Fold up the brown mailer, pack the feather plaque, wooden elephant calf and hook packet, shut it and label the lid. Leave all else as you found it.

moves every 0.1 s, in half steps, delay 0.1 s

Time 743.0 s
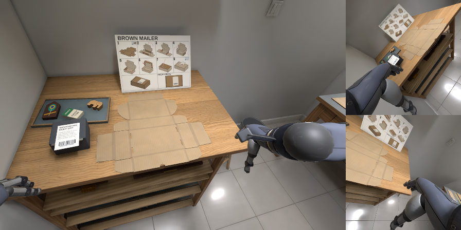C545 R567604322500600500509500600096t515488623i521606624m504606625r487607622l472604602e646561299 L433602272500600500492500400096t515512623i521394624m504394625r487393622l472396602e453597187

hold
R500496500 L500496500
R500484500e500484500 L500484500e500484500
R500468500e500466500 L502468499e502468499
R502456499e500456500 L502456499e500456500
R502448499e499454498 L502446499e499452503
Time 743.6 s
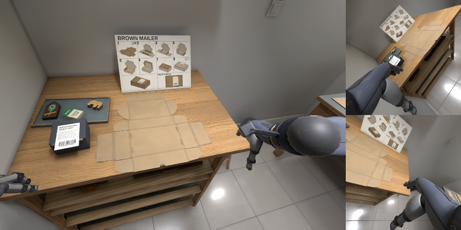C545 R567597322500600500509500600096t515488623i521606624m504606625r487607622l472604602e646554298 L433596272500600500492500400096t515512623i521394624m504394625r487393622l472396602e453591188

R500450500e499456498 L500448500e497454504
R500458500e500460500 L500458500e498460501
R500460500e500460500 L500462500e500462500
R500460500e500460500 L500462500e500460500
R502460499e500460500 L500460500e500460500
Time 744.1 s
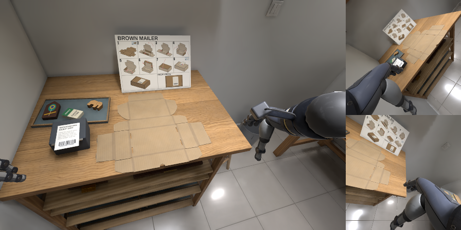C545 R567586322500600500509500600096t515488623i521606624m504606625r487607622l472604602e646545298 L433584272500600500492500400096t515512623i521394624m504394625r487393622l472396602e453581188

R502462499e500460500 L500460500e500460500
R500468500e501464502 L500468500e503464496
R500482500e500474504 L500482500e504474494
Re501490502
hold
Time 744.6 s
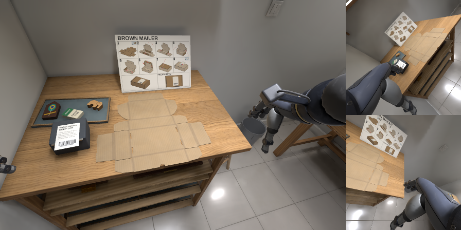C545 R567578322500600500509500600096t515488623i521606624m504606625r487607622l472604602e646535299 L433576272500600500491500400096t515512623i521394624m504394625r487393622l472396602e453571187

hold
hold
hold
hold
R497502499499500503500
R493506495494498505500
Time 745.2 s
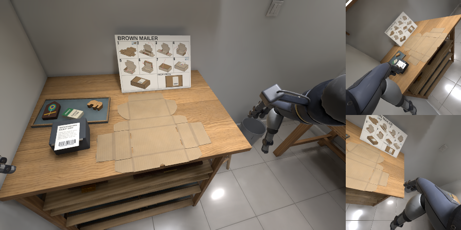C545 R567578322500600500509500600096t515488623i521606624m504606625r487607622l472604602e646535299 L433576272500600500492500400096t515512623i521394624m504394625r487393622l472396602e453572188

R488512488489498510500e504502500
R480516483487498515500e506500499
R475518477483498520500e509502500
R470520470476498523500e510506502
R465520466471498528500e512508501
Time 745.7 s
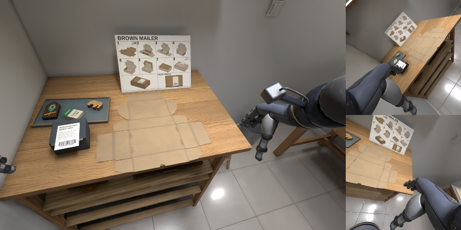C545 R560583316484597484505517598096t515488623i521606624m504606625r487607622l472604602e647536299 L433576272500600500491500400096t515512623i521394624m504394625r487393622l472396602e453571187

R462518459469500531500e513510500
R457512454464504536500e514512502
R453504450460506540500e516510501
R450494449455510544500e518512500
R450482449451514546500e519516502
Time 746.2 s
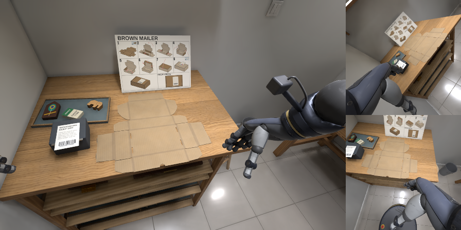C545 R548585303456578457498547588096t515488623i521606624m504606625r487607622l472604602e650538299 L433576272500600500492500400096t515512623i521394624m504394625r487393622l472396602e453571188

R451470455445518547500e521516501
R453458463442522549500e521518501
R455446477438528551500e522518500
R461434493434532552500e526516498
R469428513432536551500e524520499
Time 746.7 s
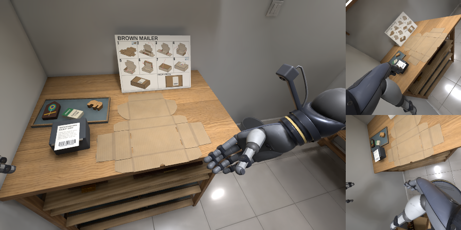C545 R533571293420519443482583553096t515488623i521606624m504606625r487607622l472604602e656542299 L433576272500600500492500400096t515512623i521394624m504394625r487393622l472396602e453571188

R479426535429542551500e526520498
R493428557422546550500e526522498
R509430578404552550500
R529438595383554551500
R550456607370552553500
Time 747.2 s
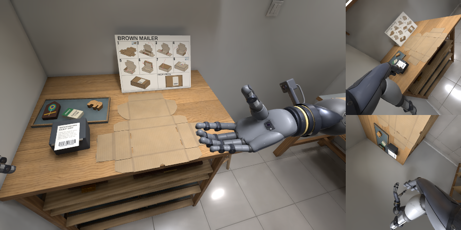C545 R530549309413450498451587494096t515488623i521606624m504606625r487607622l472604602e662548299 L433576272500600500492500400096t515512623i521394624m504394625r487393622l472396602e453571187

R566484612364550554500
R575514608366548555500
R582542598371546555500e531548491
R586566585375546555500e534542488
R586584567382546554500e531544487
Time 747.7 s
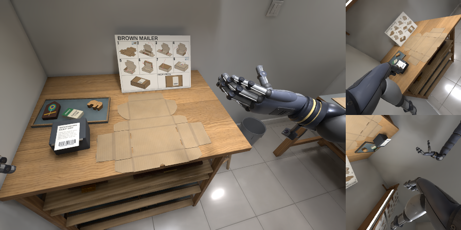C545 R552552342459480589409508460096t515488623i521606624m504606625r487607622l472604602e671561298 L433576272500600500492500400096t515512623i521394624m504394625r487393622l472396602e453571187

R584596548389546550500e527542487 Le500498500
R580602527398546546500e526538485
R576602509407548542500e522534485
R568600493414548538500e520530486
R563592482422546532500e520526486
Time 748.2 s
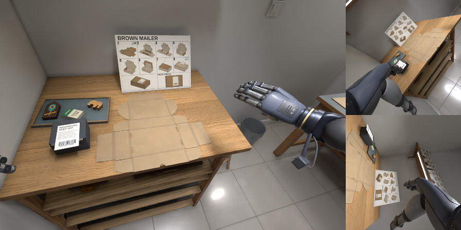C545 R575583351491561579415454525096t515488623i521606624m504606625r487607622l472604602e679572293 L433576272500600500492500400096t515512623i521394624m504394625r487393622l472396602e453571187

R556584474430544526500e518524487
R549572469439542521500e516518488
R543562465448538517500
R537552466457532512500
R530542470464526509500
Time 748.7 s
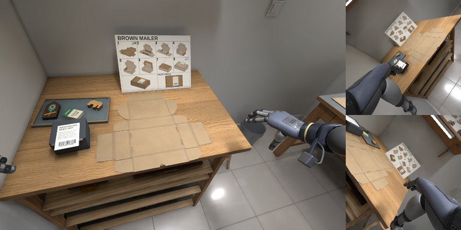C545 R590607340495595529448473581096t515488623i521606624m504606625r487607622l472604602e684580289 L433576272500600500492500400096t515512623i521394624m504394625r487393622l472396602e453572188

R523534475472522507500
R517522480479516503500
R509512487486510503500
R504506494
hold
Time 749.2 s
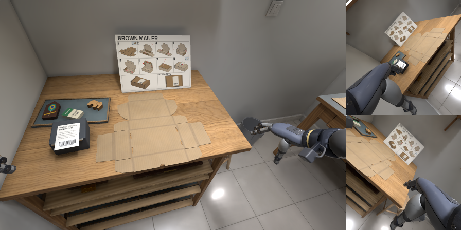C545 R594613335494599513460486591096t515488623i521606624m504606625r487607622l472604602e685582288 L433576272500600500492500400096t515512623i521394624m504394625r487393622l472396602e453572188

hold
hold
L537520526502506499500
L575540552504512498500
R501500502 L587546564504514498500
L587546564504514498500
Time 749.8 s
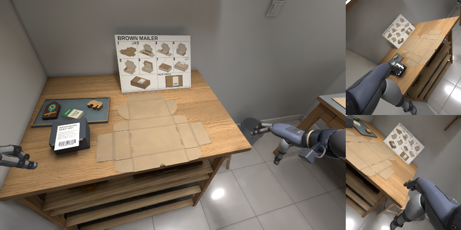C545 R594613334494599513460486590096t515488623i521606624m504606625r487607622l472604602e685582288 L441581278501600501487501401096t515512623i521394624m504394625r487393622l472396602e452573188

L586546562504514498500
L586546560504514498500
L586546560504514498500
L586546560504514498500
L586544562505514497500
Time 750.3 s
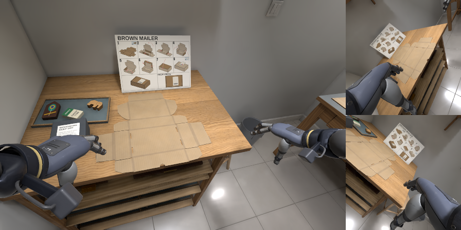C545 R595613335494599513460486590096t515488623i521606624m504606625r487607622l472604602e685582288 L465594295502600504474504404096t515512623i521394624m504394625r487393622l472396602e447573197

L586544562506514499500
L586546560504514500500
L586546560504514498500
L586546562505514497500
L585546563505514497500
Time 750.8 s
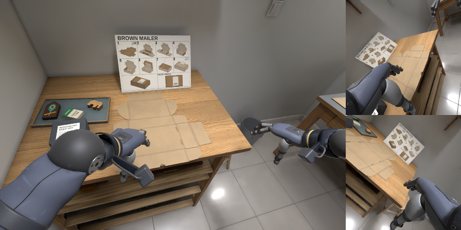C545 R595613335494599513460486590096t515488623i521606624m504606625r487607622l472604602e685582288 L489606313504600506461507408096t515512623i521394624m504394625r487393622l472396602e440569217

L585546563504514498500
L585546563504514500500
L585546563504514500500
L585544563505514497500e521510615
L585544563505514497500e533508613
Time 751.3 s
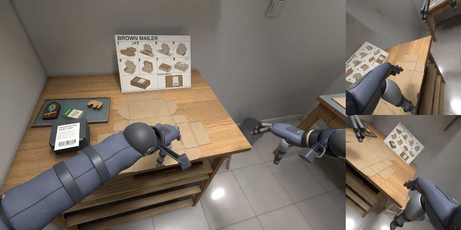C545 R595613335494599513460486590096t515488623i521606624m504606625r487607622l472604602e685582288 L513619330506599509448511415096t515512623i521394624m504394625r487393622l472396602e440571249

L578542559504512500500
L547528537
L513508513502502499500
L498498501
hold
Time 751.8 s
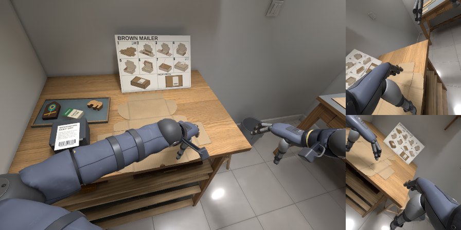C545 R595613335494599513460486590096t515488623i521606624m504606625r487607622l472604602e686581287 L529628342508599510441513420096t515512623i521394624m504394625r487393622l472396602e446573269

hold
hold
L499500503
hold
hold
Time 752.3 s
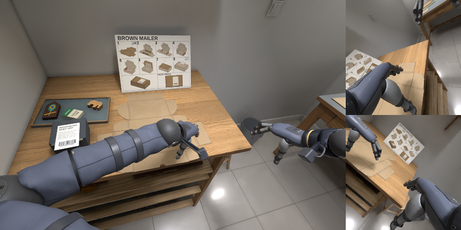C545 R595613335494599513460486590096t515488623i521606624m504606625r487607622l472604602e686581288 L528628342509599511441514420096t515512623i521394624m504394625r487393622l472396602e446573269

hold
L501500502
hold
Lt505497501i500497499m500499500
Lt534476502i501487494m500492499r500497499
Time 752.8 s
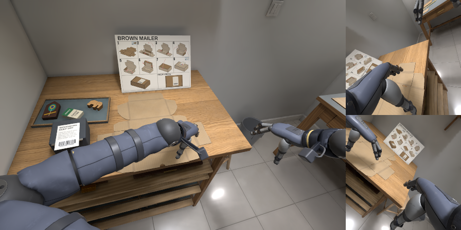C545 R595613335494599513460486590096t515488623i521606624m504606625r487607622l472604602e686581288 L529628342509599511441514420096t515512623i521394624m504394625r487393622l472396602e446573269

Lt557446489i503478488m500478495r499488496l498496497
Lt552420469i505469477m500465486r497476488l494493495
Lt514413454i504475479m500469484r496473484l491487489
Lt484435462m500481487r497481487l491485486
Li501494493m501490491r498490492l494489489
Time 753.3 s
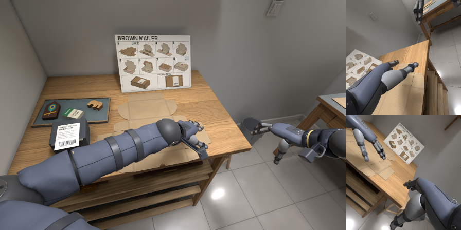C545 R595613335494599513460486590096t515488623i521606624m504606625r487607622l472604602e686581288 L528628342509599511441514420045t576419589i526363604m504356611r484366608l465388597e446573269

Lt491489492i501496495m501493493r499492491
Lt494496498l498496495
Rt505503501i500503499 Lt496498500m500497497l498495494
Rt534524502i501513494m500508499r500503499
Rt557554489i503522488m500522495r499512496l498504497 Lt498499499r500499500
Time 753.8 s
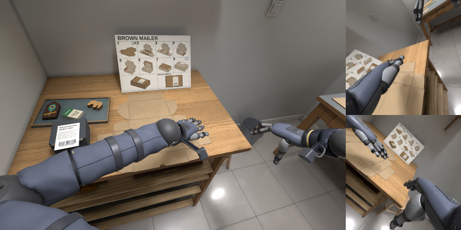C545 R595613335494599513460486590096t519490624i521607624m504607625r487607622l472604602e686581288 L528628342509599511441514420028t557397575i526361602m505347602r483356597l461380589e446573269

Rt552580469i505531477m500535486r497525488l494507495
Rt514587454i504525479m500531484r496527484l491513489
Rt484565462m501520487r497519487l491515486
Ri501506493m501510491r498510492l494511489
Rt491511492i501504495m500507493r499508492
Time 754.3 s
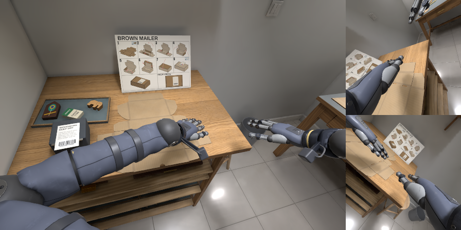C545 R595613335494599513460486590030t562599577i526639602m505649607r483639604l462617592e686581288 L528628342509599511441514420028t555396574i526360602m505346602r483355597l460379588e446573269

Rt494504498l498504495
Rr499504495l498505494 B500500503
Rt496502500 B500500511
Rt498501499 B500500523
R497500499t499501499 L497500499 B500500535
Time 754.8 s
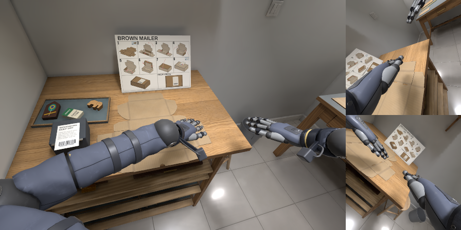C545 R592613335494599513458486590028t556603575i526640602m504653602r482645597l460621588e685581289 L526628341508599511443514419028t555396574i526360602m505346602r483355597l460379588e446573268

L495500498 B500500546
B500500555
R497500499 B500500563
B500500569
L499500498500498500500 B500500573
